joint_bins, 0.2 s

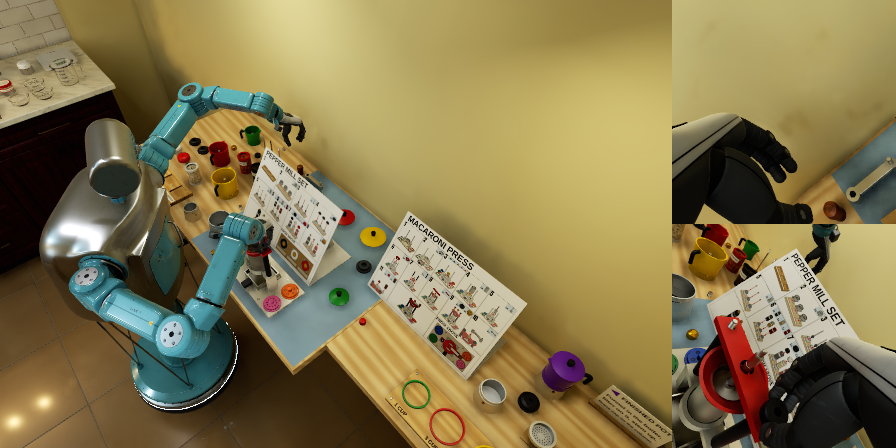R joints 102 34 -66 101 100 -77 -5, 481 -61 234, 0 0 -100, 29 96 0, 20, tips 15 29 124, 24 64 125, 6 63 125. L joints 140 70 -119 98 70 -82 68, 539 476 206, 0 0 -100, -75 -66 -1, 33, tips 15 -23 124, 24 -71 125, 7 -71 125. Torso joints 253. Base. Camera 695 -840 1199, 0 67 -75, 100 -1 0

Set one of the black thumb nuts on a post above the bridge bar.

141 131 115 155 85 125 228 13 128 128 128 128 128 128 128 128 128 128 128 128 128 128 128 128 87 128 128 128 128 128 128 128 128 128 128 128 128 128
